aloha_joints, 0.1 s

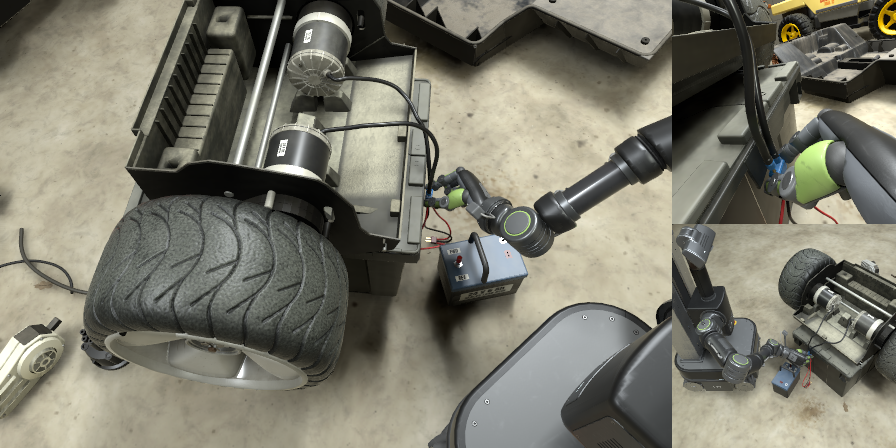R joints 103 57 43 127 1 65 3, 515 -109 250, 63 51 -58, 62 -78 -1, 8, tips 16 32 114, 21 62 112, 7 51 61, -12 48 55, -26 45 51. Torso joints 134. Camera 172 295 1119, 42 -23 -88, -63 -77 -10
[1.791, 0.991, 0.750, 2.211, 0.009, 1.126, 0.048, 0.10, 0.016, 0.032, 0.114, 0.021, 0.062, 0.112, 0.007, 0.051, 0.061, -0.012, 0.048, 0.055, -0.026, 0.045, 0.051, 0.134]

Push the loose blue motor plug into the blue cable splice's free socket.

[1.821, 1.021, 0.758, 2.242, 0.080, 1.086, 0.031, 0.00, 0.022, 0.058, 0.104, 0.022, 0.046, 0.107, 0.007, 0.051, 0.061, -0.012, 0.047, 0.055, -0.026, 0.045, 0.051, 0.134]
